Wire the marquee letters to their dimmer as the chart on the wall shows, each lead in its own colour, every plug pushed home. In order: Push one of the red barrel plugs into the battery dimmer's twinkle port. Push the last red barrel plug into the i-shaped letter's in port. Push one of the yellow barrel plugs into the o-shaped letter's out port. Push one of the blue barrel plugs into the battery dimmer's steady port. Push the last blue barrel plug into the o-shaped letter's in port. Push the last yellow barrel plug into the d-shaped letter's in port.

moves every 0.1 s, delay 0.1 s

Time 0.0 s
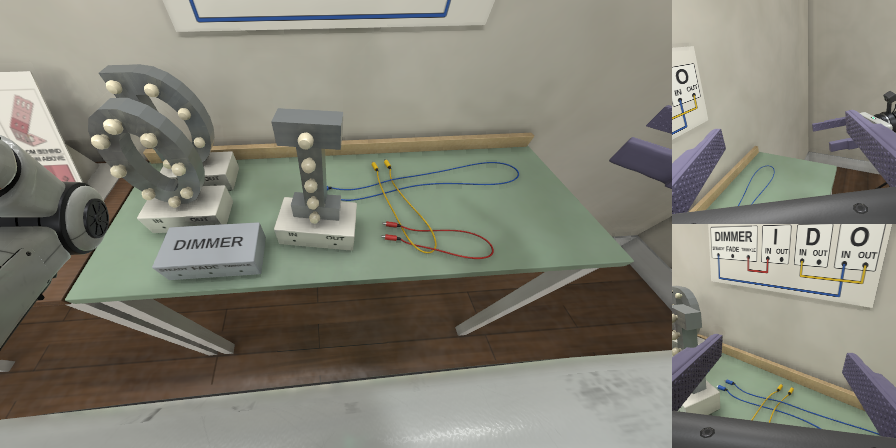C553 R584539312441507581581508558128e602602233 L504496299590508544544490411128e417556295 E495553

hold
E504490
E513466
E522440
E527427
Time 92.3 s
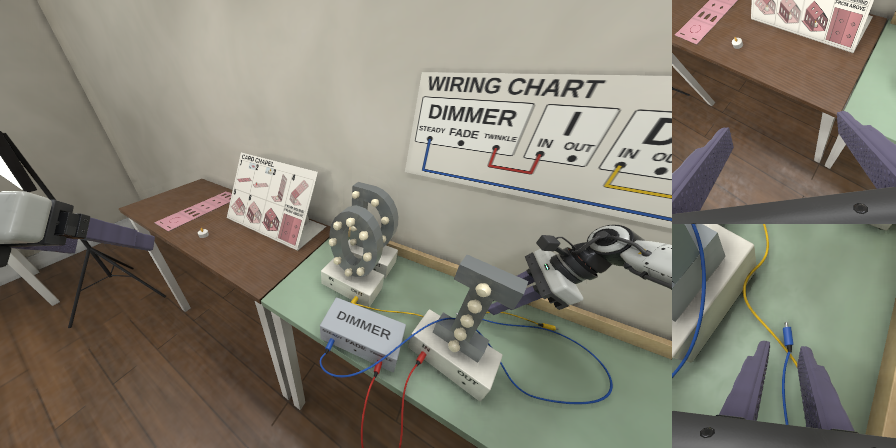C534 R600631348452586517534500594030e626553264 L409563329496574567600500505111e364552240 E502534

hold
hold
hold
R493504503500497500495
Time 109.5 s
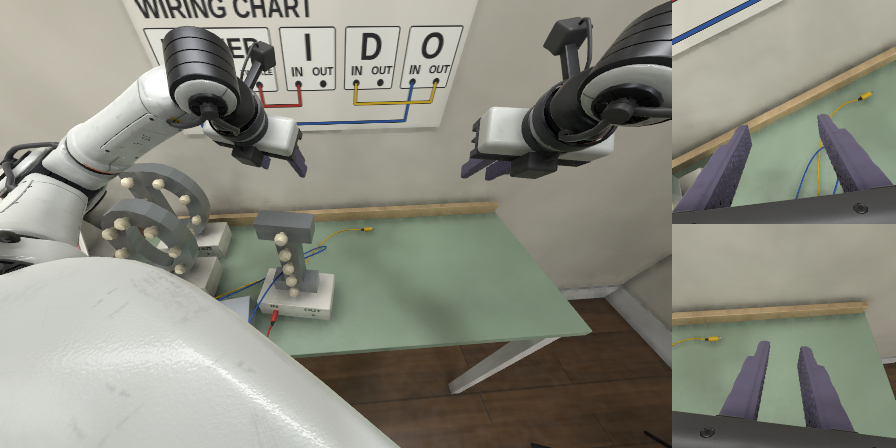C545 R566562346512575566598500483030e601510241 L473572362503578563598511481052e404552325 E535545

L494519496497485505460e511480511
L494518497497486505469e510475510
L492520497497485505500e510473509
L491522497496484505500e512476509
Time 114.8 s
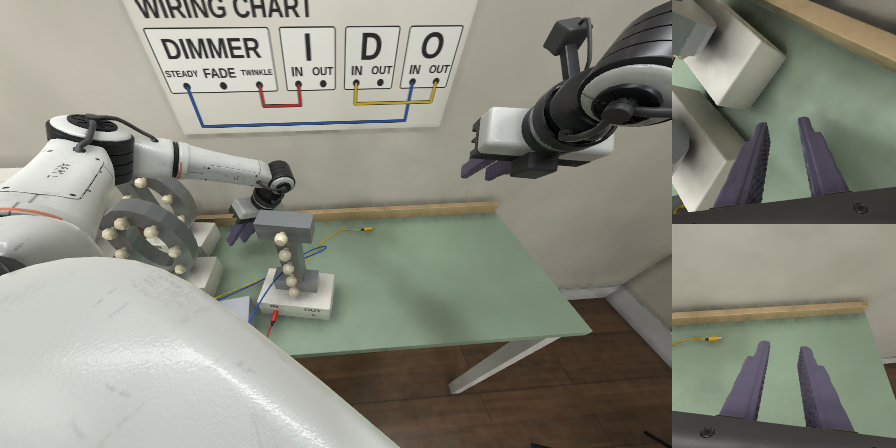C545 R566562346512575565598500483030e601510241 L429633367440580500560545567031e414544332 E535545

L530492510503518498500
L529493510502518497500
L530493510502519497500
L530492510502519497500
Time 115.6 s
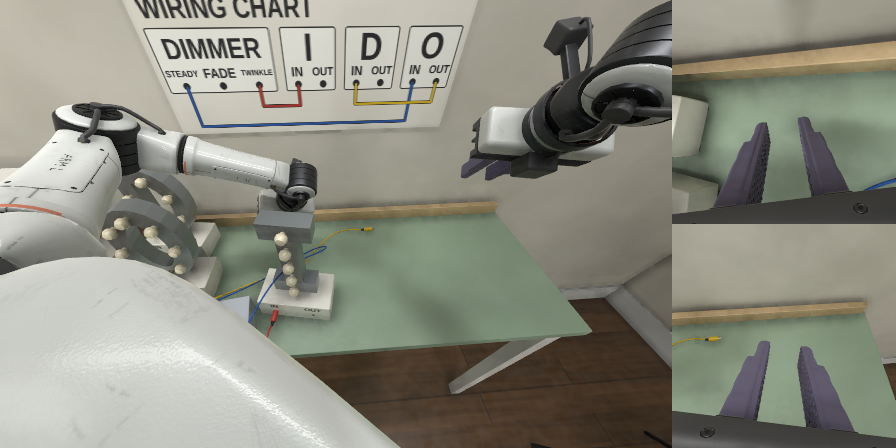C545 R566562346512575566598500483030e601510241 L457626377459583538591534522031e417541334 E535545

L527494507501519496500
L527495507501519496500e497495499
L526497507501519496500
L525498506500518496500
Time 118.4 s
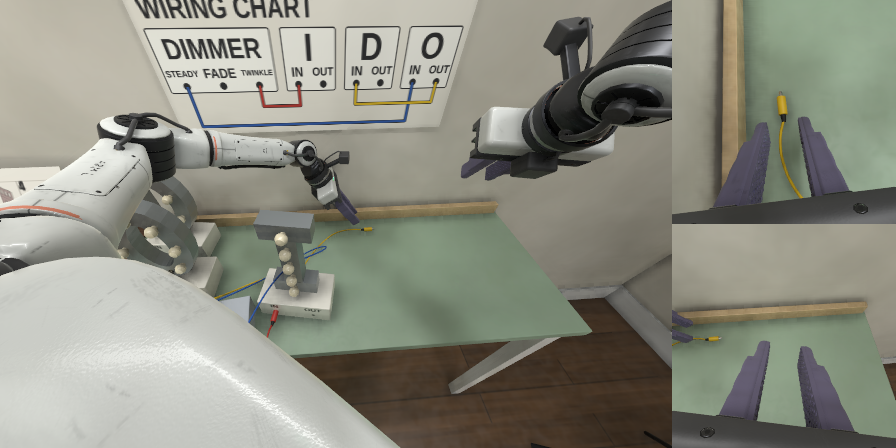C545 R566562346512575566598500483030e601509241 L516629386553584506512500401031e426546337 E535545

L511514501
L516519502
L517521503
L515520502501501500500
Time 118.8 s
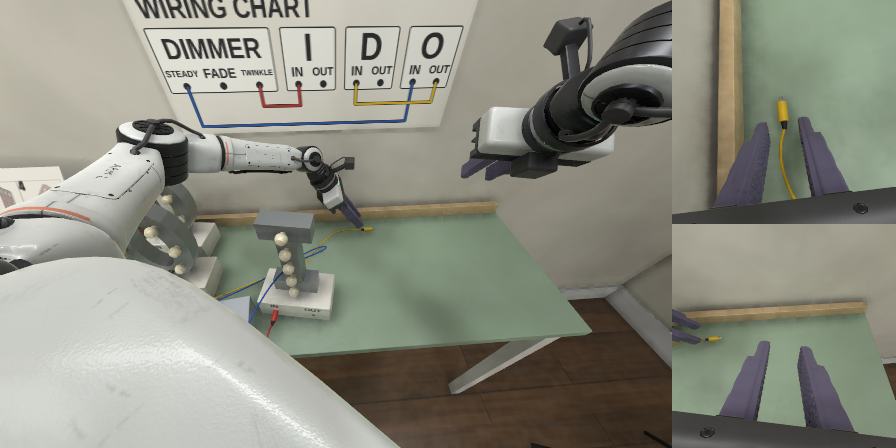C545 R566562346512575566598500483030e601509241 L521635387553584506512499401031e434550338 E535545

L513518502
L510514501
L507510501
L503506500
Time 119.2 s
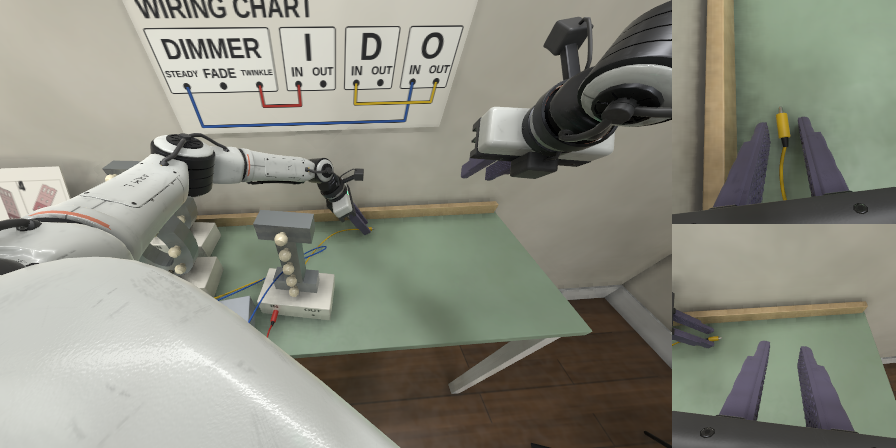C545 R566562346512575566598500483030e601509241 L526643388553584506511500401031e440555338 E535545

hold
hold
L500501500500500500469
hold
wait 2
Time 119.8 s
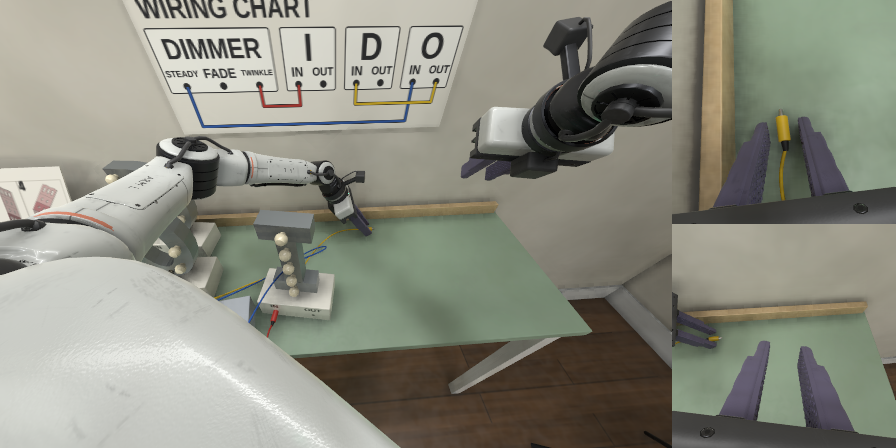C545 R566562346512575566598500483030e601509241 L527643388554584506511500401031e440555338 E535545

hold
hold
L499500501
L495490500
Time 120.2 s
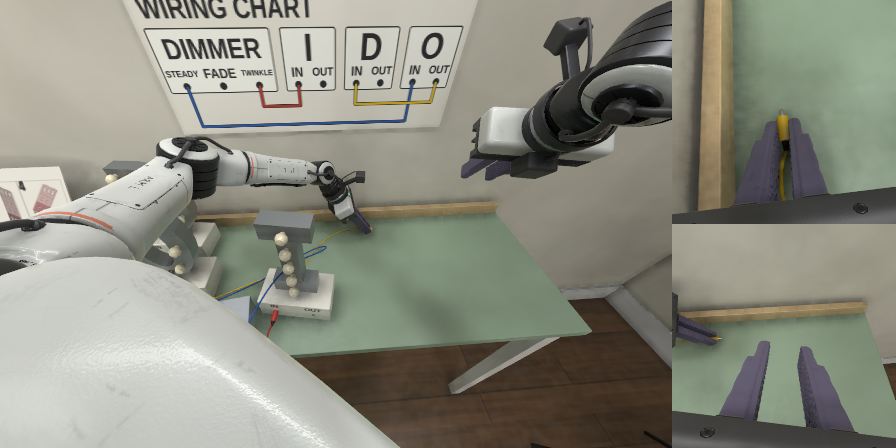C545 R566562346512575566598500483030e601509241 L527643388554584506511500401012e440555338 E535545

L489477499499500500500
L479467497498499500500
L470463495
L462466491498497501500
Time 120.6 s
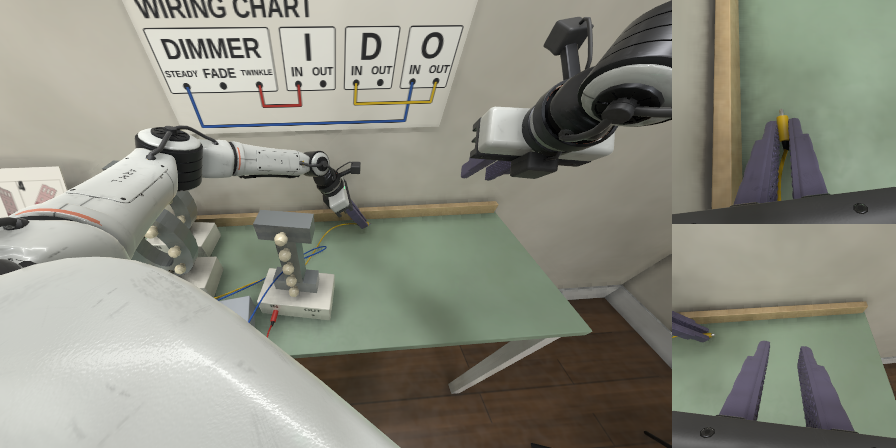C545 R566562346512575566598500483030e601509241 L522634387553584506512499401011e432550338 E535545

L458470488497495501500e456479486
L455473487497495500500e457483483
L454475486497495500500
L453477486497494501500
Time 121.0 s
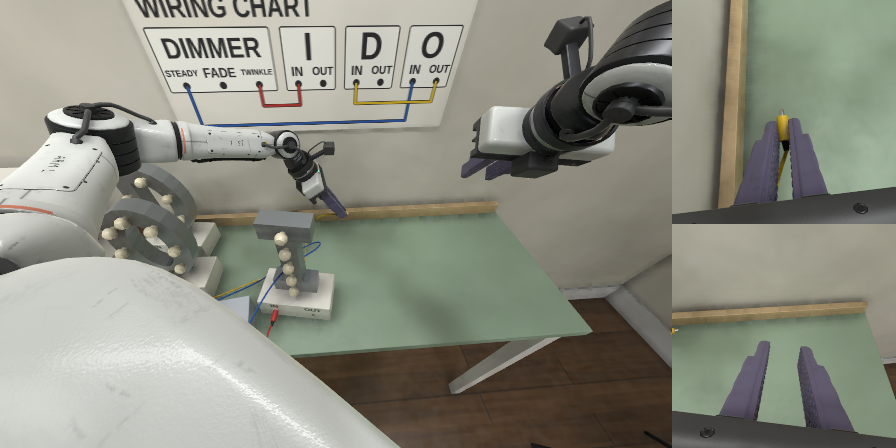C545 R566562346512575566598500483030e601509241 L501619382552585507519497402011e408540329 E535545

L453477486497494501500
L454476486497494501500
L453476486497494501500
L453476487497494500500
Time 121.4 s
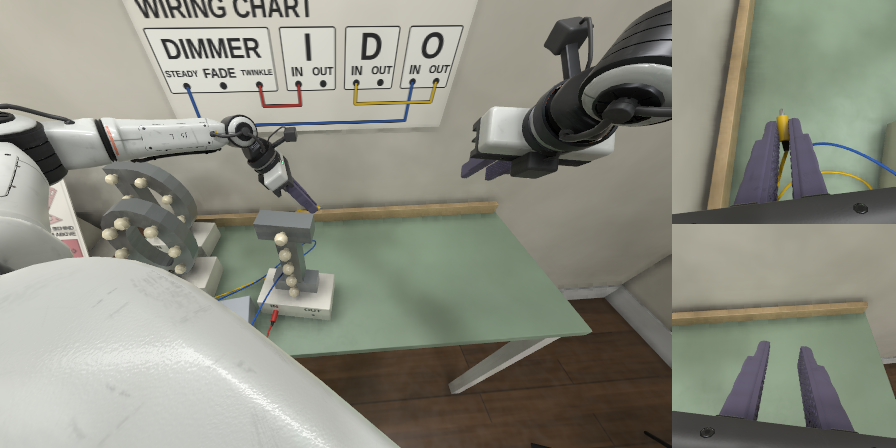C545 R566562346512575566598500483030e601509241 L483610377551586509528494404011e395539319 E535545

L453477487497494500500
L453476487497494501500
L453476486497494501500
L453476486498494500500e483510467
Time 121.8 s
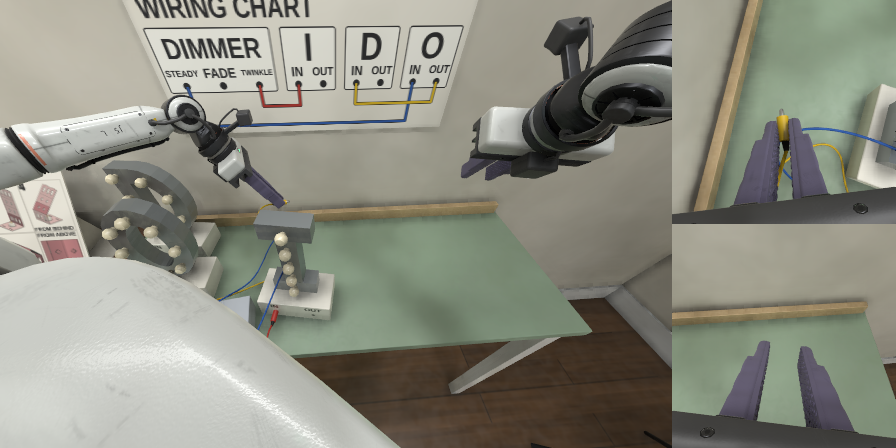C545 R566562346512575566598500483030e601509241 L460598370549586512538491408011e380541300 E535545

L453477487498494500500
L453477486497494500500
L453476486497494500500
L453476487497494500500
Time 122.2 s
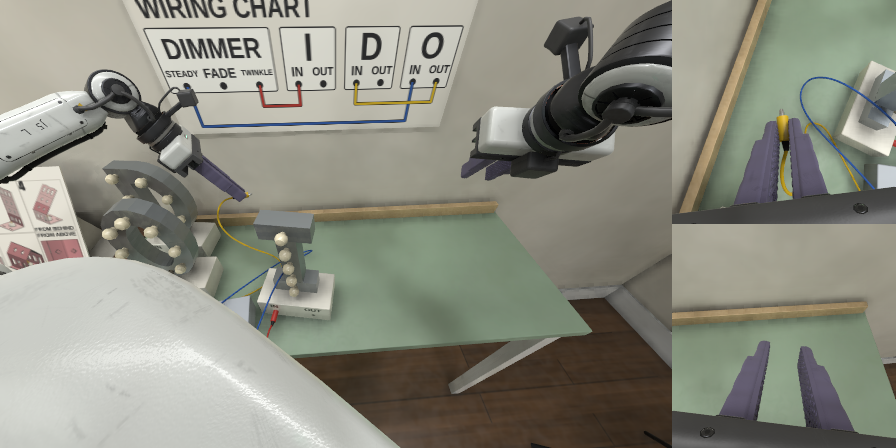C545 R566562346512575566598500483030e601509241 L442589365549586514546488412011e376544289 E535545

L453476487497494501500
L453476487497494500500e496504483
L453476487497494500500e497504486
L452477487498494500500e498501490
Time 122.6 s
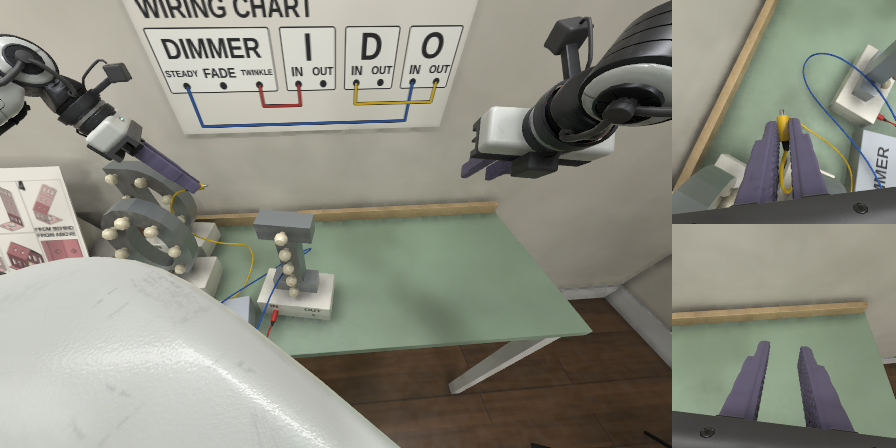C545 R566562346512575566598500483030e601509241 L418577358547587516555485418011e373546278 E535545

L452479487498493500500e497491487
L450484488498491499500e496481482
Re501503500 L449492490498490498500e496478480
L450505493499488496500e497485480
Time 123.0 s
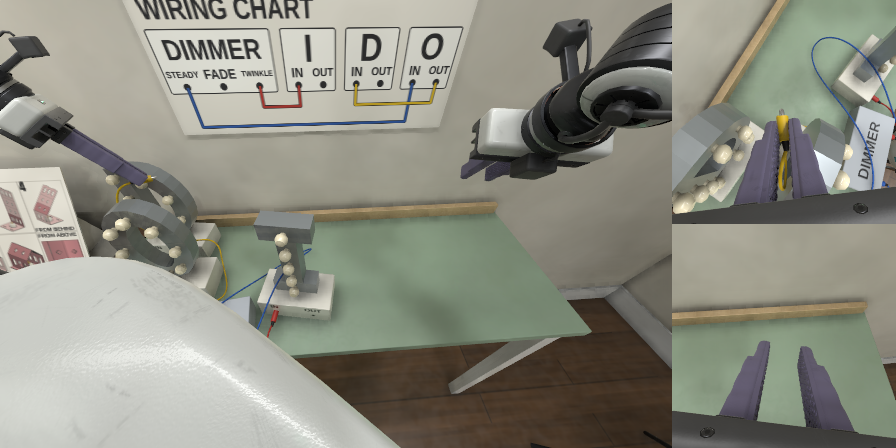C545 R566563346512575566598500483030e601510241 L400571353546587518563482424011e372544273 E535545

L453518497499486495500
L460531500500484495500
L468541501500483495500
L476546501499482494500
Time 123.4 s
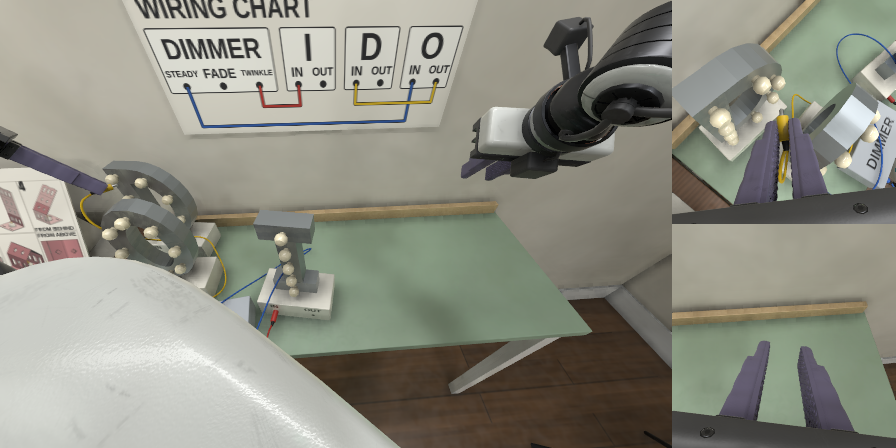C545 R566562346512575566598500483030e601510241 L380577351549583526575475439011e371541265 E535545

L483548500498482494500e502523486
L489550498498483494500e503524485
L494551497498483493500e504522484
L497552497498483493500e506523483
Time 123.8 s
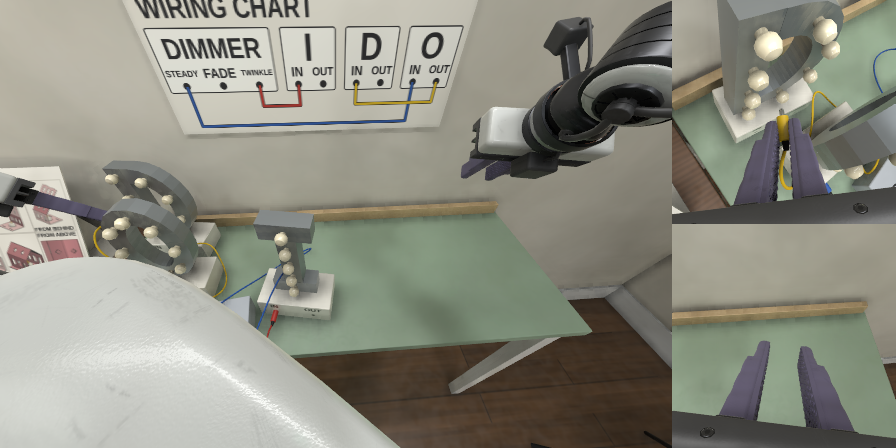C545 R566562346512575566598500483030e601510241 L371601351548579539586464464011e372552257 E535545

L498552497498483493500e507524485
L499549497498484493500e508524488
L499543497499486494500e508523491
L499533497499490495500
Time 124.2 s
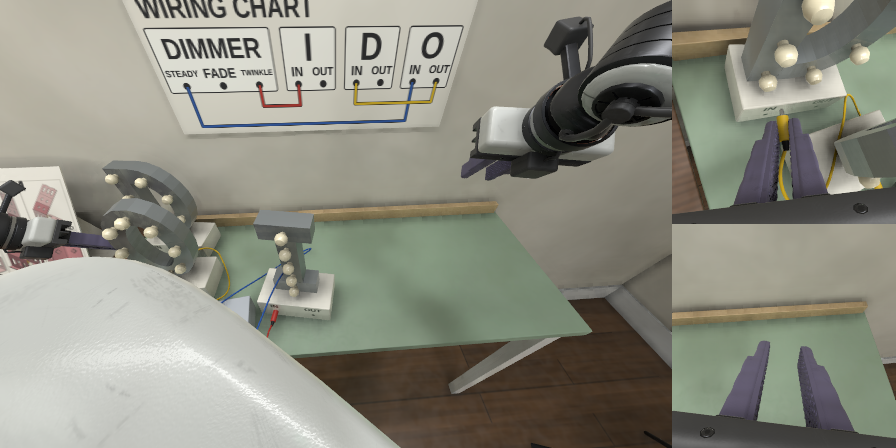C545 R566562346512575566598500483030e601510241 L371621350547575547588455485011e375561252 E535545

L499523498499493497500
L500511499500496499500
L500503499
hold
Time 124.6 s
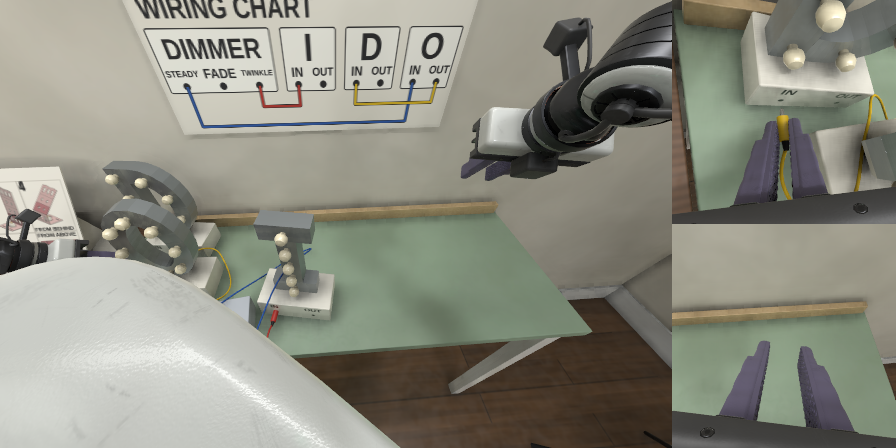C545 R566563346512575566598500483030e601510241 L370632349545573552586450496011e377567250 E535545

hold
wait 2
L503505503
L506510506
L506512507
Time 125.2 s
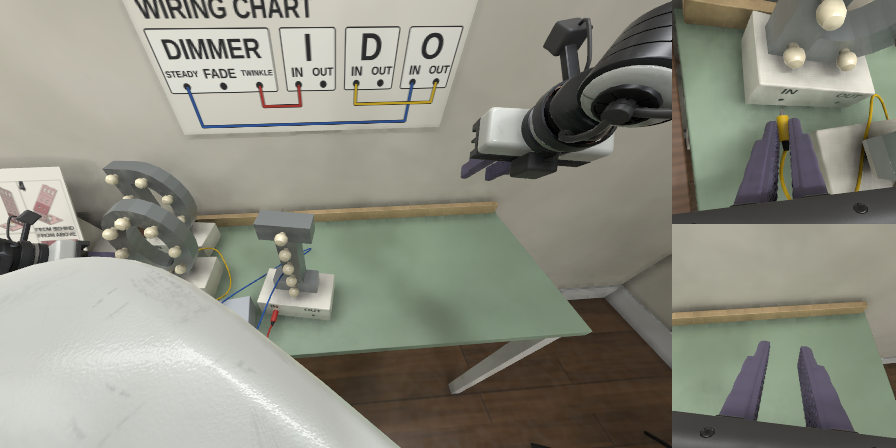C545 R566563346512575566598500483030e601510241 L371634350545573552587450496011e377568251 E535545

L506511506
L505508506501499500500
L503506505
L502503504500500500500
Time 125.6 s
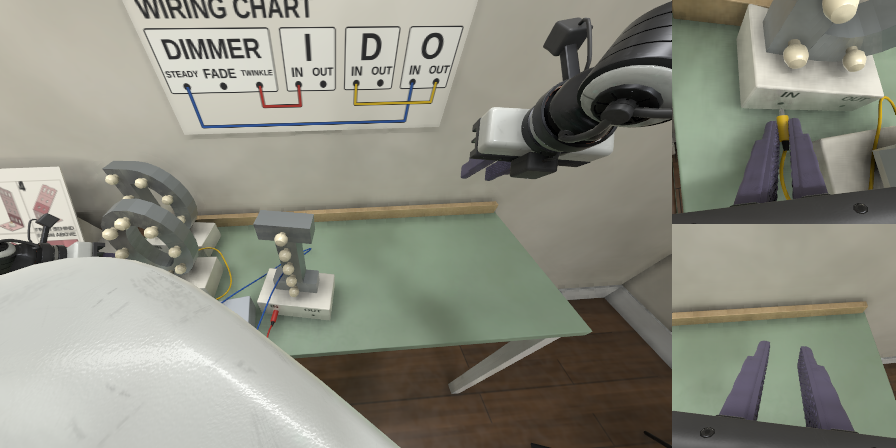C545 R566563346512575566598500483030e601510241 L374638352544572553586450496011e378570253 E535545

L501501504
L500500505
L500500506
L500500504
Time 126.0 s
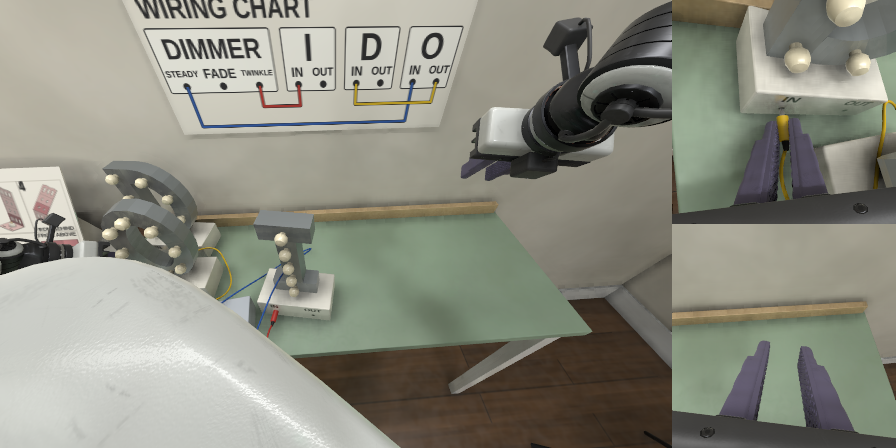C545 R566563346512575566598500483030e601510241 L374638354545572553586450496011e378570254 E535545

hold
hold
L500500505
L500500508
L500500509
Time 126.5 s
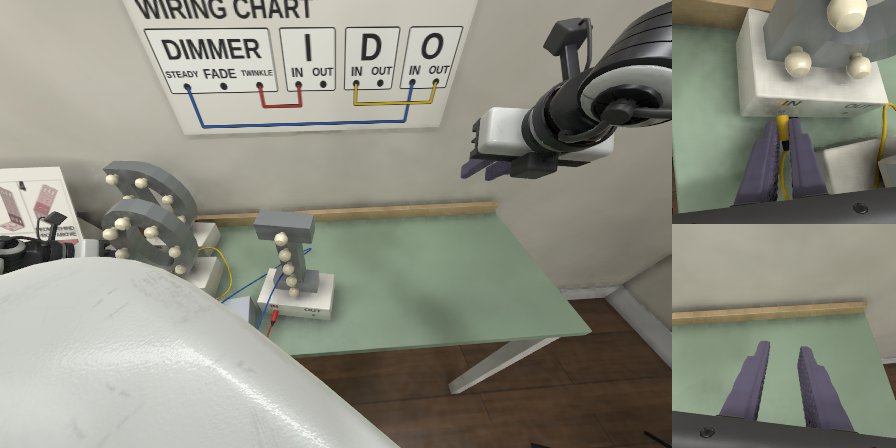C545 R566562346512575566598500483030e601510241 L374638355545573552586450496011e377570256 E535545

L500500510501500500500
L500500510
L500500509501500500500
hold
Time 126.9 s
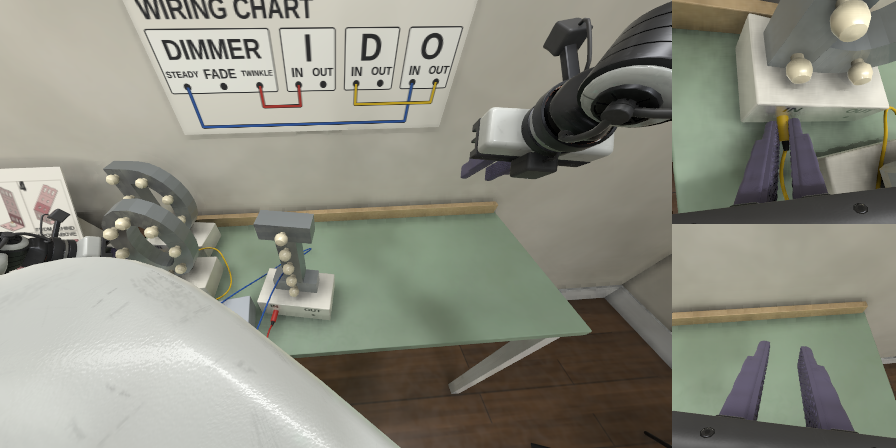C545 R566562347512575566598500483030e601510241 L374638357546573551586450495011e377570259 E535545

hold
hold
hold
L501500502
L500500501
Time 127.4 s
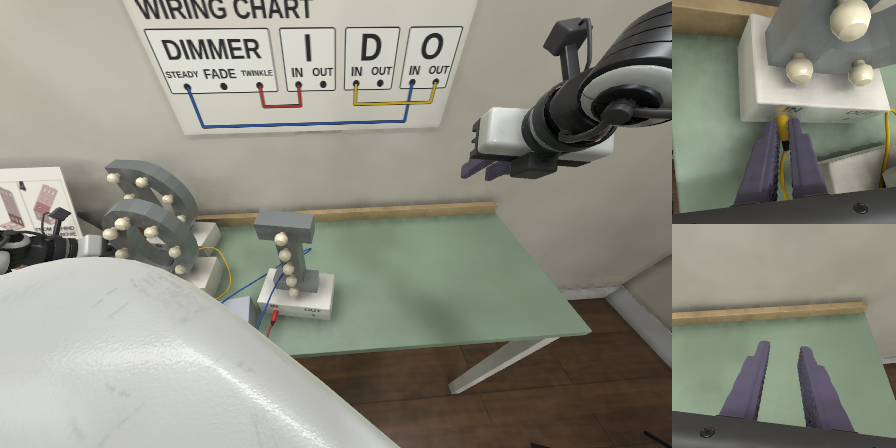C545 R566562346512575566598500483030e601510241 L374638358545573552586450495011e377570259 E535545

L500500500
L500500499
hold
hold
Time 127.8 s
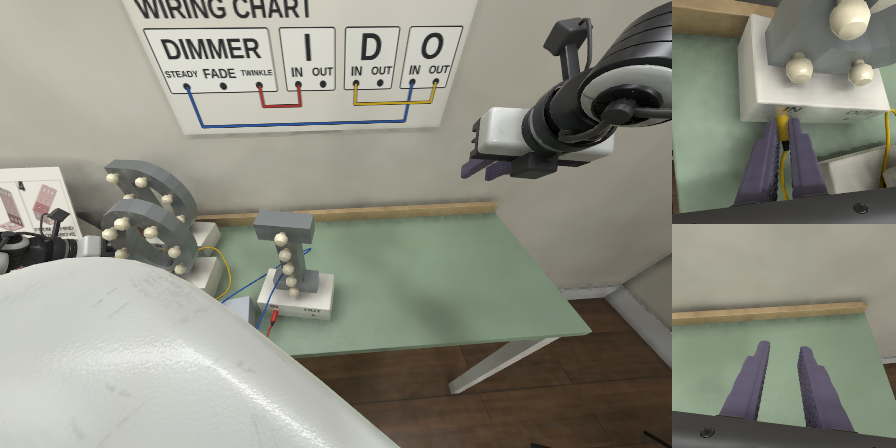C545 R566563346512575566598500483030e601510241 L374638358545572552586450495011e377570258 E535545

L500500499500500500520
hold
hold
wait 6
L500499500
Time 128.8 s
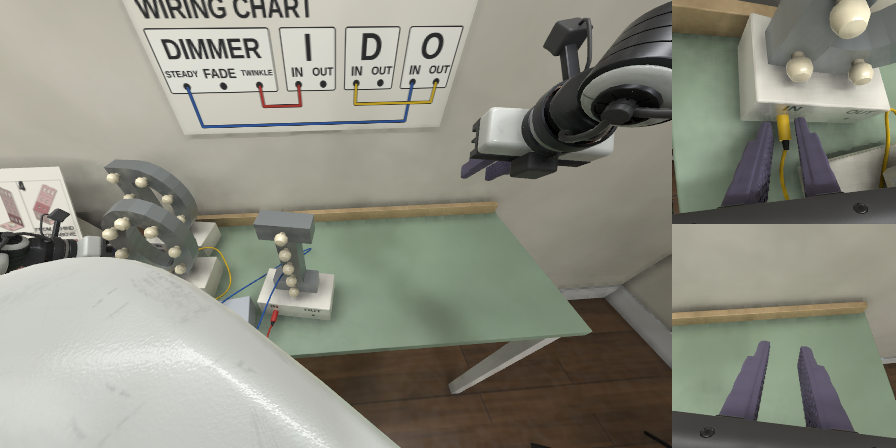C545 R566563346512575566598500483030e601510241 L374639357545572552586450495032e377570258 E535545

L498496497
L493489492
L488481487e498494489
L484475482
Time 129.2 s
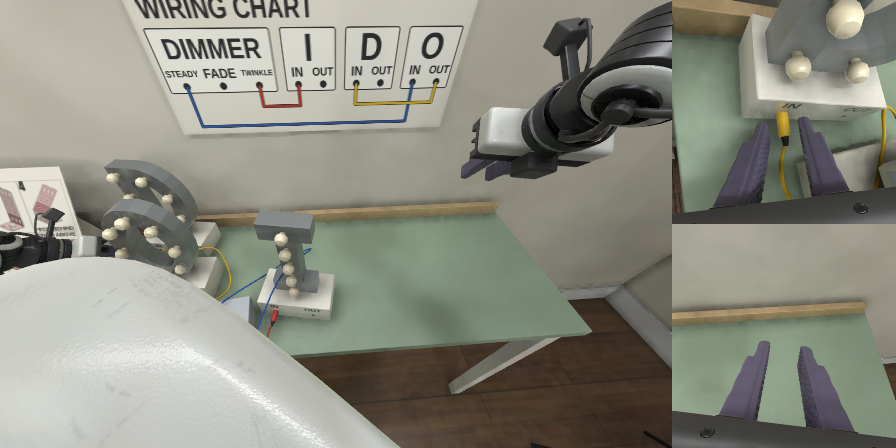C545 R566563346512575566598500483030e601510241 L372635355545572552586450495031e377568255 E535545

L483473480
L484473481
L486477483
L489482487
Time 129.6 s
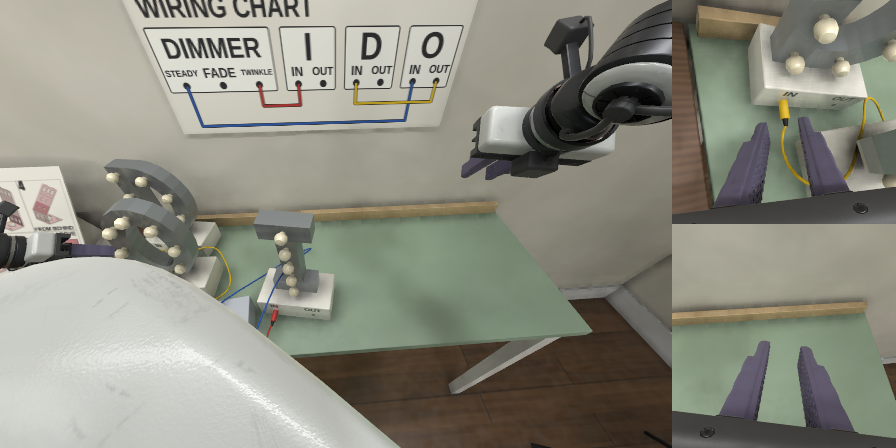C545 R566562346512575566598500483030e601510241 L364623347545572552586450495031e375562249 E535545

L493489492
L497496497
hold
hold
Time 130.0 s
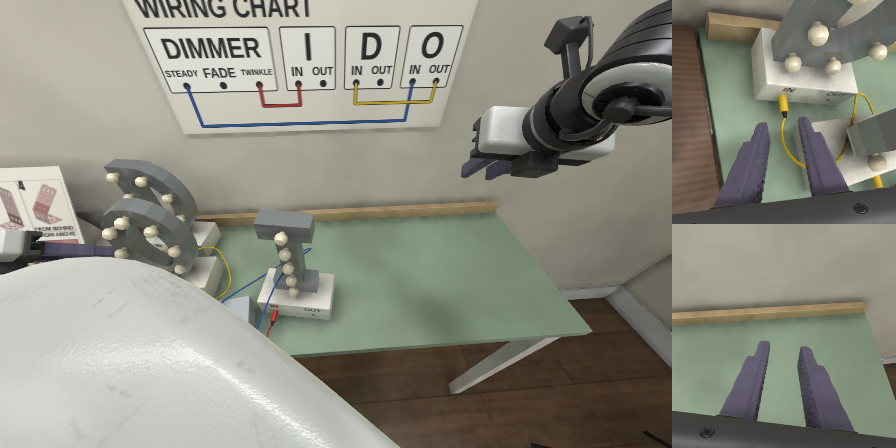C545 R566562346512575566598500483030e601510241 L362619344545572552586450495031e375560248 E535545

hold
B498500504
B494500514
B489500527
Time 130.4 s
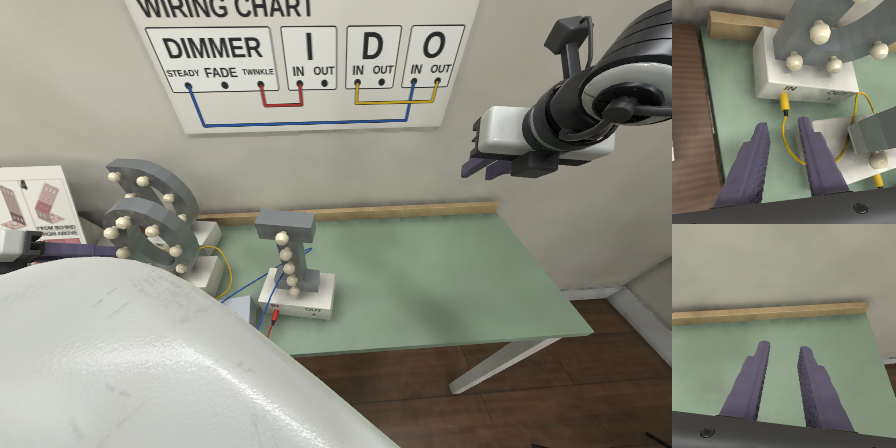C545 R565562346512575565598500483030e601510240 L362619344545572552586450495031e375560249 E535545

R498499500 L498500498 B484499541
R498499500 B479499553
B475499562
L499500499 B472498568
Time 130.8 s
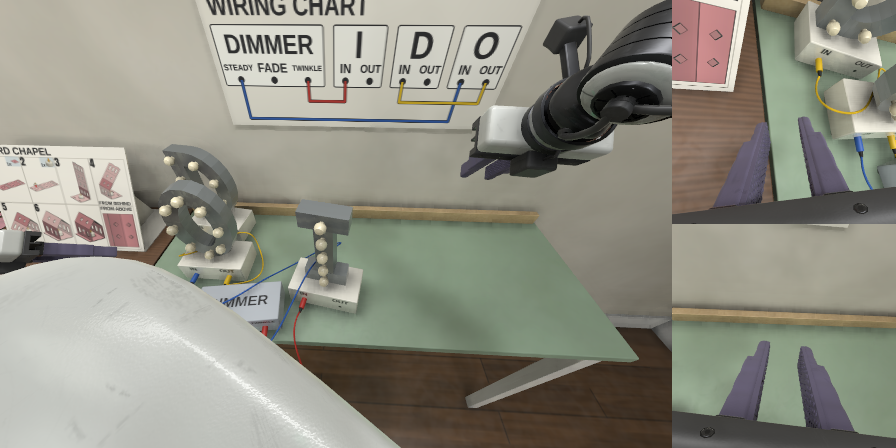C545 R565562347512575565598500483030e601510241 L361619343545572552586450495031e375560248 E535545

R499500500 B471498571
B471498571
R500500500 B473498567
B476499561
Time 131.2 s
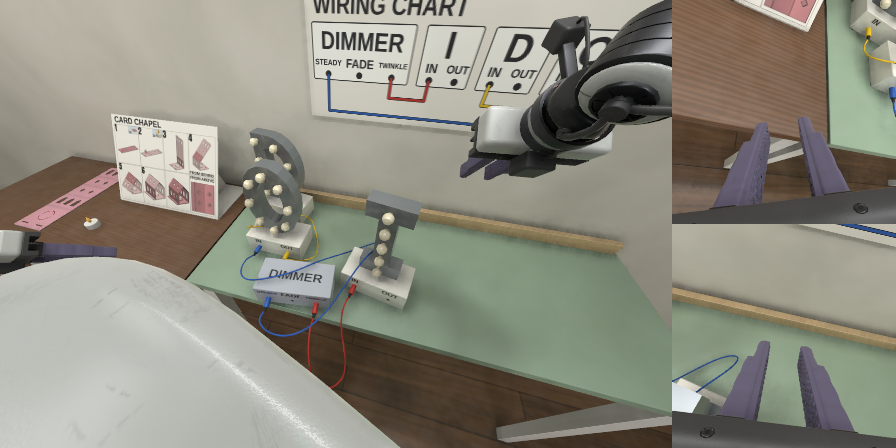C545 R565562347512575565598500483030e601510241 L361619343545572552586450495031e375560248 E535545

B480499551
L501500501 B484499540
B490499526
R502500500 L502500501 B496500512
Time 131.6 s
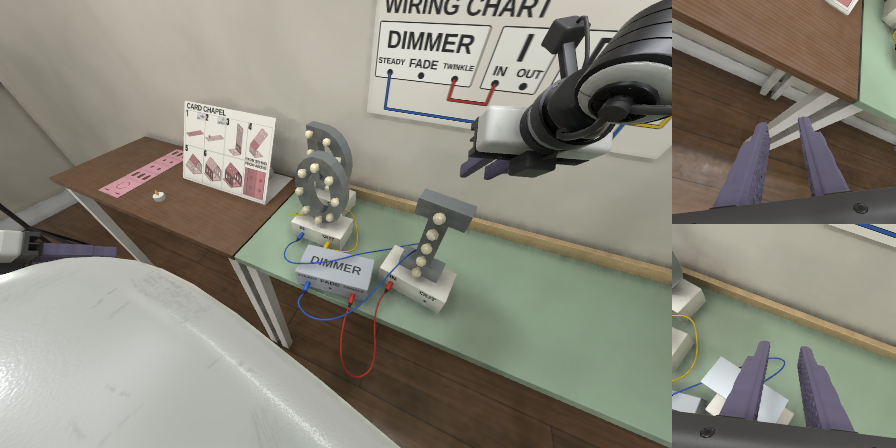C545 R565562347512575566598499482030e601510242 L362619343546572552586450494031e375560248 E535545

R503501500 L502500502
hold
hold
hold
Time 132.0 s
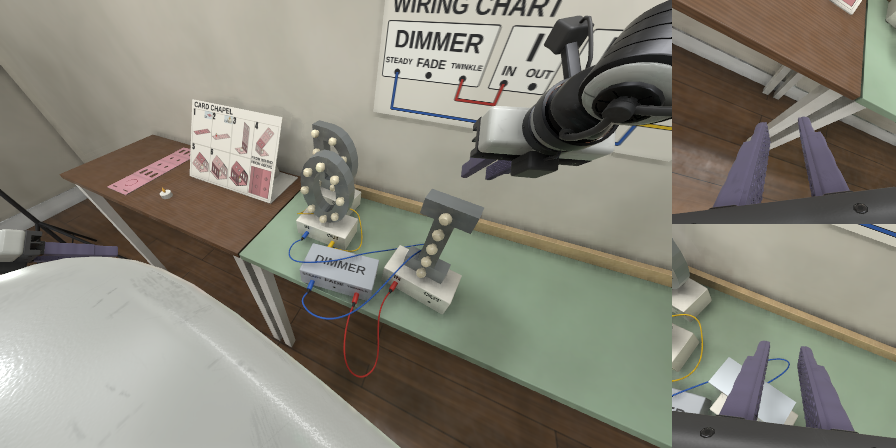C545 R566562346512575566598500483030e601510241 L362619344545572552586450495031e375560248 E535545

hold
hold
hold
hold
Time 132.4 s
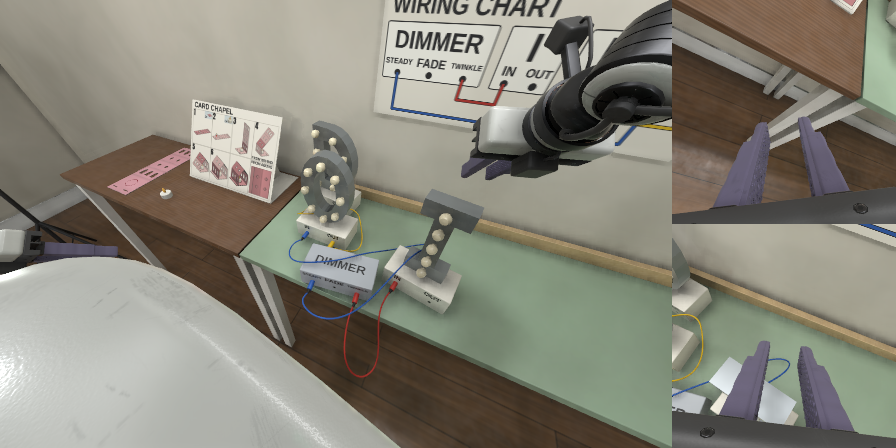C545 R566562346512575566598500483030e601510241 L362619344545572552586450495031e375560248 E535545

hold
hold
hold
hold
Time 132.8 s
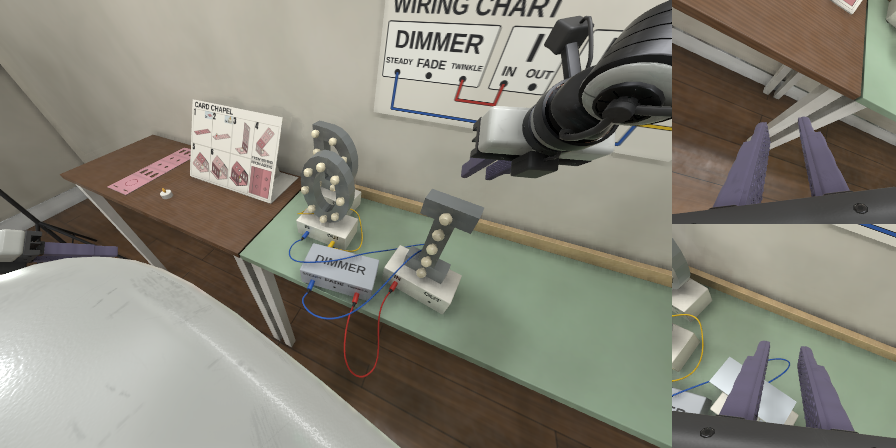C545 R566562346512575566598500483030e601510241 L362619344545572552586450495031e375560248 E535545

done
